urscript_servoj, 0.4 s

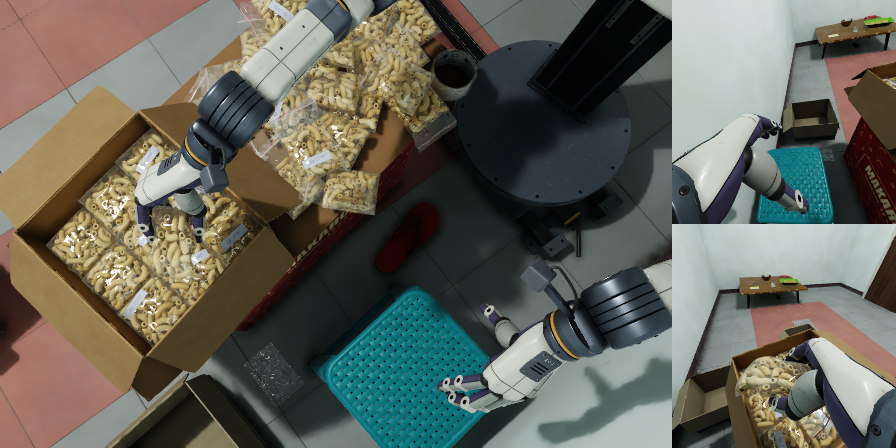R joints 52 23 -21 61 14 -59 68, 809 -333 803, 46 34 -82, 65 -76 6, 32, tips 15 18 125, 21 67 125, 4 63 126, -13 58 122, -28 60 109. L joints 44 15 -29 91 25 -79 50, 671 84 798, 7 -40 -91, -98 -18 0, 96, tips 15 14 122, 21 -108 124, 4 -108 124, -13 -109 121, -28 -107 101. Torso joints 547. Base. Camera 777 -64 1548, -17 -13 -98, -63 77 0
servoj([0.9155, 0.3935, -0.3608, 1.0597, 0.2393, -1.0271, 1.1933]) # right
rq_move(171) # right
set_thumb([0.015, 0.018, 0.125]) # right
set_index([0.021, 0.067, 0.125]) # right
set_middle([0.004, 0.063, 0.126]) # right
set_ring([-0.013, 0.058, 0.122]) # right
set_little([-0.028, 0.060, 0.109]) # right
servoj([0.7594, 0.2628, -0.5092, 1.5801, 0.4390, -1.3821, 0.8712]) # left
rq_move(0) # left
set_thumb([0.015, 0.014, 0.122]) # left
set_index([0.021, -0.108, 0.124]) # left
set_middle([0.004, -0.108, 0.124]) # left
set_ring([-0.013, -0.109, 0.121]) # left
set_little([-0.028, -0.107, 0.101]) # left
set_torso([0.547])
set_base([0.000, 0.000, 0.0000])

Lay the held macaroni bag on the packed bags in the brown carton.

servoj([0.9102, 0.3507, -0.3508, 0.7994, 0.1214, -0.8017, 1.2776]) # right
rq_move(211) # right
set_thumb([0.015, 0.022, 0.124]) # right
set_index([0.021, 0.064, 0.125]) # right
set_middle([0.004, 0.062, 0.125]) # right
set_little([-0.028, 0.061, 0.109]) # right
servoj([0.7591, 0.2633, -0.5087, 1.5813, 0.4397, -1.3825, 0.8711]) # left
set_index([0.021, -0.107, 0.123]) # left
set_middle([0.004, -0.109, 0.125]) # left
set_ring([-0.012, -0.109, 0.121]) # left
set_base([0.000, 0.000, -0.0001])
